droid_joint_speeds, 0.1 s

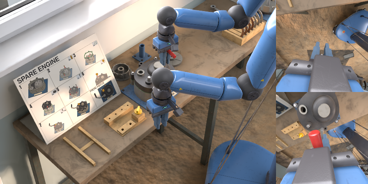R joints -31 22 86 0 -109 76, 494 37 217, -1 0 -100, -70 -71 1, 10. L joints 21 6 104 0 -110 -69, 441 355 186, 0 0 -100, -74 -67 0, 19. Torso joints 830. Base. Camera 245 1430 1402, 18 -70 -70, -97 -25 0

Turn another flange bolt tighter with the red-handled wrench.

[-0.15, 0.35, -0.59, -0.03, 0.26, -1.26, 1.00, 0.00, 0.00, 0.00, 0.00, 0.00, 0.00, 0.80, 0.000, 0.000, 0.000, 0.00]
